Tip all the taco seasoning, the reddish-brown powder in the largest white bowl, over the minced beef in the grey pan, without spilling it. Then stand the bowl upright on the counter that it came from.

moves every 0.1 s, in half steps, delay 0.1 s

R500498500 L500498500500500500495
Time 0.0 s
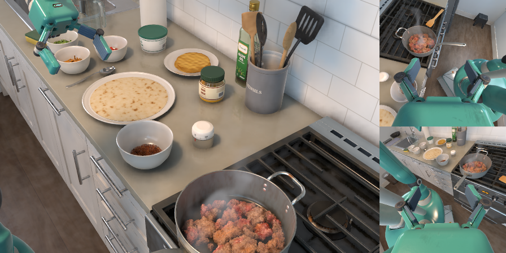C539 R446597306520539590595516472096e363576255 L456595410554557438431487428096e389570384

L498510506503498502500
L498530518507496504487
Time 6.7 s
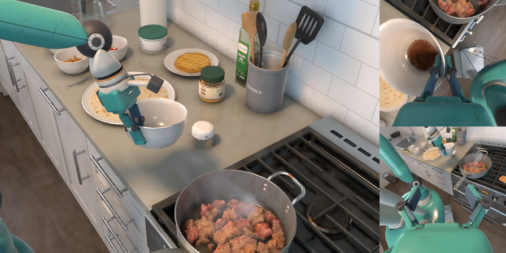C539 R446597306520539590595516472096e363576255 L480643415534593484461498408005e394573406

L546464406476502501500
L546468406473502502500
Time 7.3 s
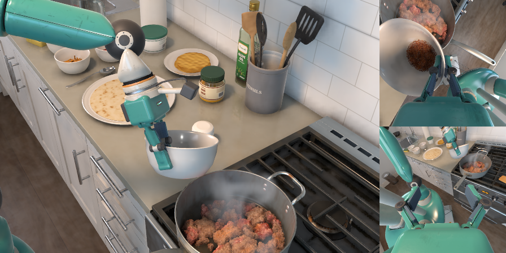C539 R446597306520539590595516472096e363576255 L496634385530584456459470414005e409575409

L554478409467502503500
L555478412465502503500
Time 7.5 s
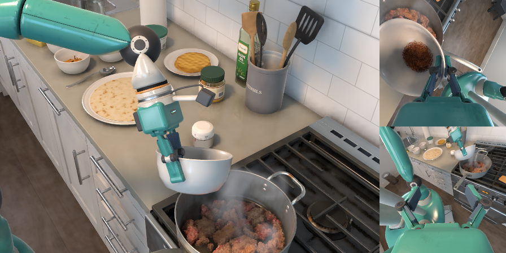C539 R446597306520539590595516472096e363576255 L504631372528578443459457420005e416576408

L554482423463502502500
L550484437463502502500
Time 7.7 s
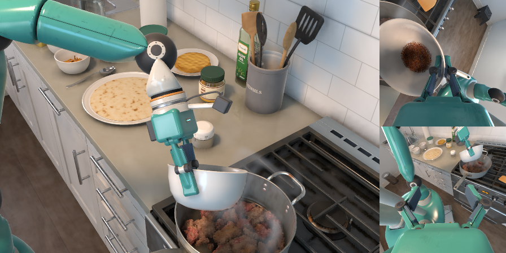C539 R446597306520539590595516472096e363576255 L508630365527572436459448425005e424577407

L542486458463500505500
L533490478463500505500
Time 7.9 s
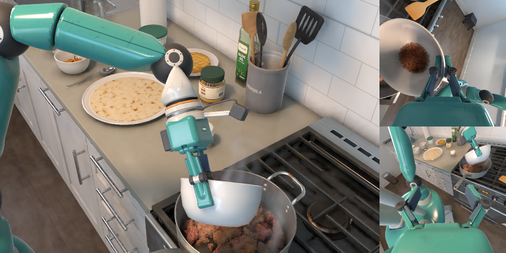C539 R447597306520539590595516472096e363576255 L514628359525562426459438434005e430579407

L522496502462500504500
L515498521462502504500
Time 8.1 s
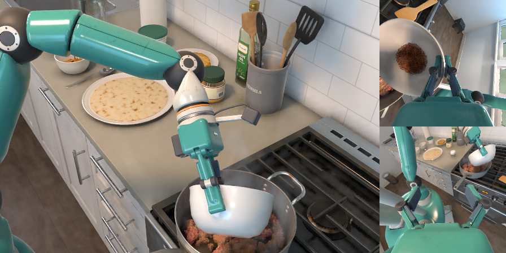C539 R446597306520539590595516472096e363576255 L517628358524552418460428443005e434582408

L509498534463502505500
L507500538465500506500
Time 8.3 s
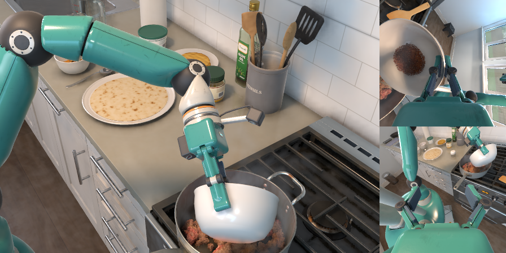C539 R446597306520539590595516472096e363576255 L518628362522537410461418458005e437584411

L506500539465500506500
L506498539465500506500
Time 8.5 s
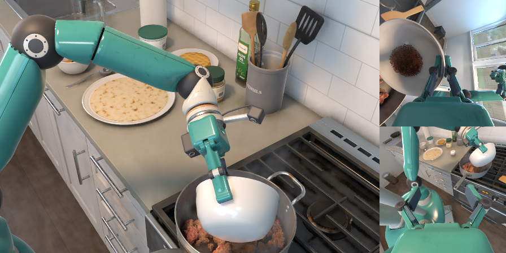C539 R446597306520539590595516472096e363576255 L519628365521528406463414466005e440587413

L504496538466500504500
L503494535469500504500
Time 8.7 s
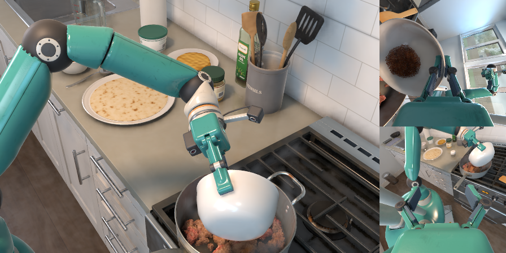C539 R446597306520539590595516472096e363576255 L520628369521515403464409478005e443591416

L504492534472500503500
L504494534473500504500
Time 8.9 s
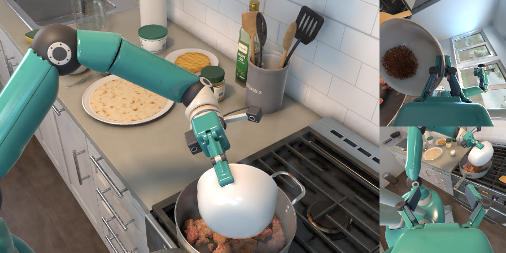C539 R446597306520539590595516472096e363576255 L520628373521505402466407488005e446594418

L504496534471500505500
L504496534471500505500
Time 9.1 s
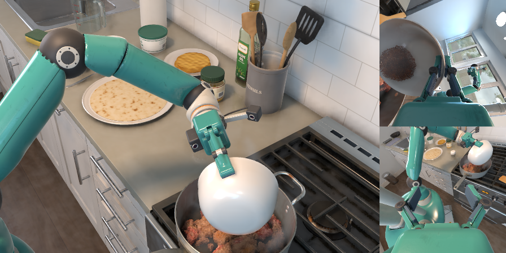C539 R446597306520539590595516472096e363576255 L521628378521492403468405501005e448597420

L505498532472500503500
L504500534472500503500
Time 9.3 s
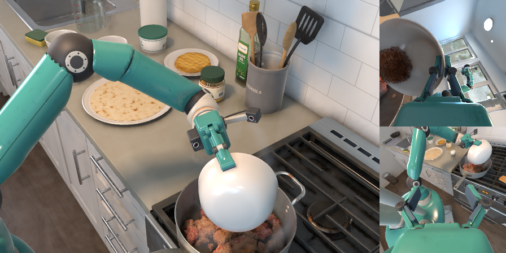C539 R447597306520539590595516472096e363576255 L521628381521484403469405509005e450600422

L504502534471500505500
L504504531473500504500
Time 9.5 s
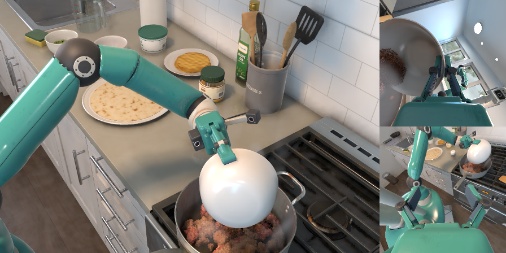C539 R446597306520539590595516472096e363576255 L522628386521472406471407522005e452604424

L503504525476500504500
L501502520482500502500
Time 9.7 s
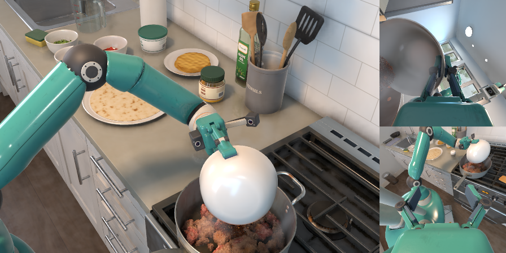C539 R447597306520539590595516472096e363576255 L522629389522464409472409530005e454607425

L501500510490500501500
L501498503496500500500
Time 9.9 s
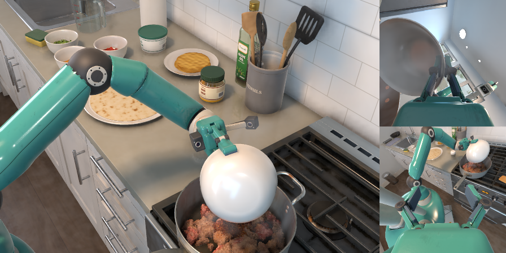C539 R447597306520539590595516472096e363576255 L523629390522460411473410533005e455609426

hold
hold
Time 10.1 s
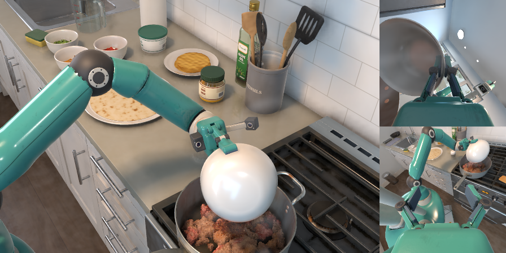C539 R446597306520539590595516472096e363576255 L523630390522460411473410534005e455609426

hold
hold
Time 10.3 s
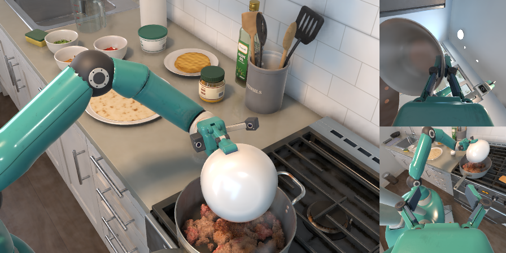C539 R446597306520539590595516472096e363576255 L523630390522460411473410534005e455609426

L497494498497500501500
hold
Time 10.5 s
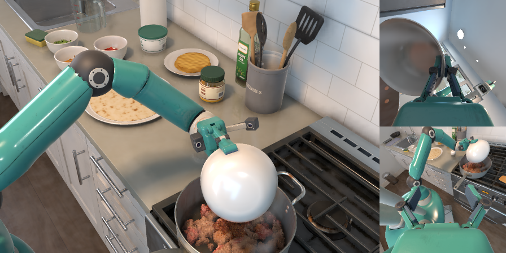C539 R446597306520539590595516472096e363576255 L523629390522459411473410534005e455609426

hold
hold
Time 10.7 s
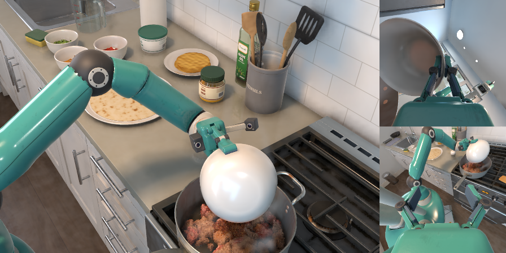C539 R446597306520539590595516472096e363576255 L523629390522459411473410535005e455609426

hold
hold
L497494491508500498500
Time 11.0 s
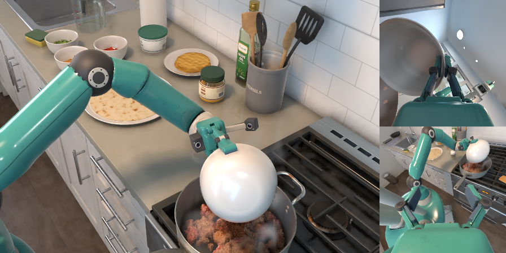C539 R446597306520539590595516472096e363576255 L523629390522459411473410535005e455609426

L495490478519500496500
L493488467528500494500
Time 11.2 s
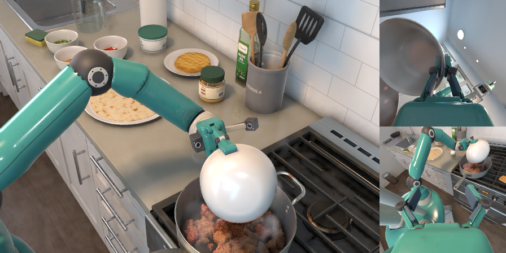C539 R447597306520539590595516472096e363576255 L522629389522463410472409530005e454607425

L491488459532500495500
L490490456535500494500
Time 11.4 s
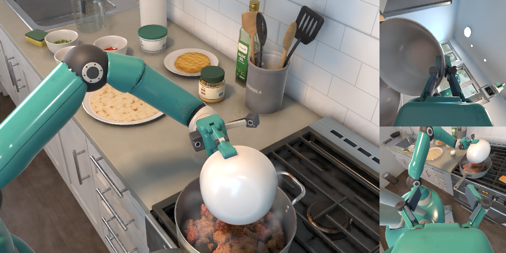C539 R446597306520539590595516472096e363576255 L522628385521474406471406519005e451602423

L490492456536500492500
L492496457538500493500
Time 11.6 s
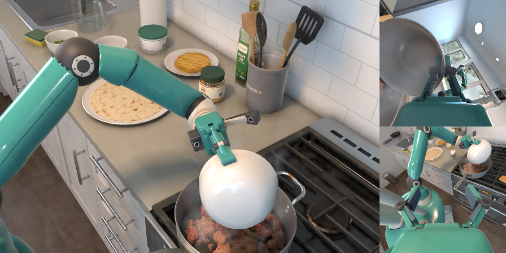C539 R446597306520539590595516472096e363576255 L521628379521487403468405506005e448597420

L492498457537500495500
L492500457535500494500
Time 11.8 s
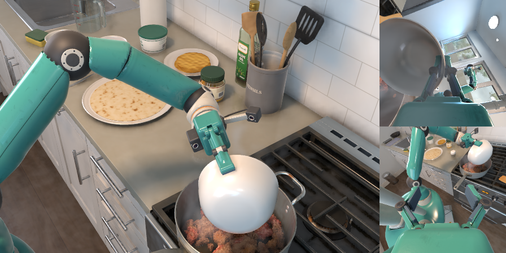C539 R446597306520539590595516472096e363576255 L520628375521501402467406492005e445593418

L492500457536500492500
L492498457538500493500
